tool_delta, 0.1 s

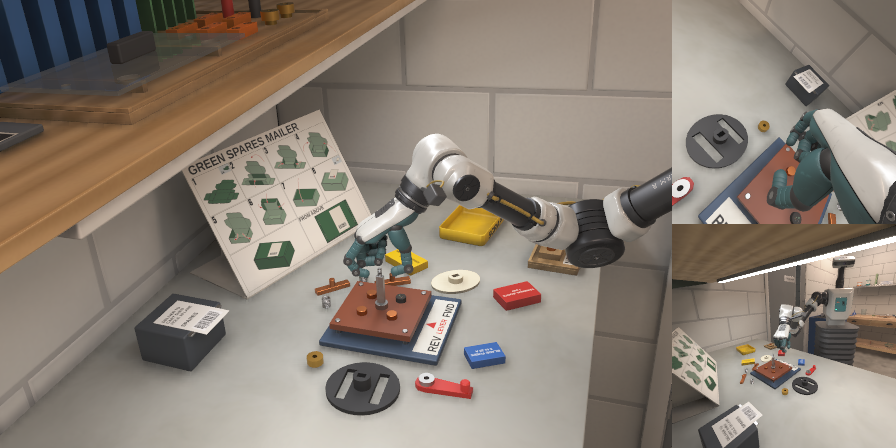R 29 610 1000, -1 99 -13, -100 -1 1, 20, tips 17 23 106, 17 73 107, 6 44 73, -10 41 65, -21 39 59. Base. Camera 1620, -4 45 89, 100 8 0

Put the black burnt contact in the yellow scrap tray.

R466486481497495537498t500500500i500497500m500500501r500499500l500500500 B500500500
